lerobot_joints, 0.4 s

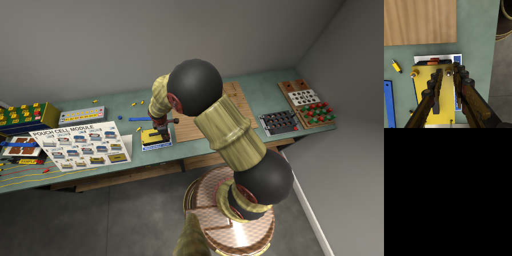R joints -38 14 40 97 1 29 -58, 425 314 97, 0 0 -100, -99 -11 0, 21. Torso joints 271. Camera 40 191 942, 45 -5 -89, -9 -100 0
{"j1.pos": -38.3, "j2.pos": 13.6, "j3.pos": 40.4, "j4.pos": 96.5, "j5.pos": 0.6, "j6.pos": 29.0, "j7.pos": -58.3, "grip.pos": 16, "t1.pos": 271.5}

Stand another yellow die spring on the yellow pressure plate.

{"j1.pos": -35.3, "j2.pos": 8.7, "j3.pos": 38.1, "j4.pos": 99.0, "j5.pos": 0.6, "j6.pos": 33.9, "j7.pos": -61.3, "grip.pos": 19, "t1.pos": 271.5}
